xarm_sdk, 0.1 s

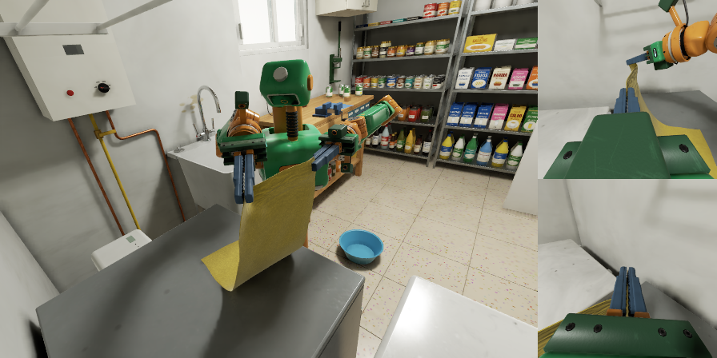R 631 -153 325, 97 -1 -25, -1 -100 0, 3. L 503 -19 301, 75 -66 -5, -66 -75 -3, 2. Camera 951 -117 510, -89 1 -46, 6 99 -9
right.set_servo_cartesian([630.6, -152.9, 324.7, -179.0, -75.4, -1.8])
right.set_gripper_position(30)
left.set_servo_cartesian([503.0, -19.4, 300.9, -146.6, -86.9, -74.4])
left.set_gripper_position(20)

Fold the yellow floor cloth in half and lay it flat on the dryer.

right.set_servo_cartesian([628.5, -161.4, 293.1, -179.0, -71.6, -3.3])
right.set_gripper_position(1)
left.set_servo_cartesian([506.9, -13.7, 271.0, -152.3, -86.1, -70.0])
left.set_gripper_position(0)
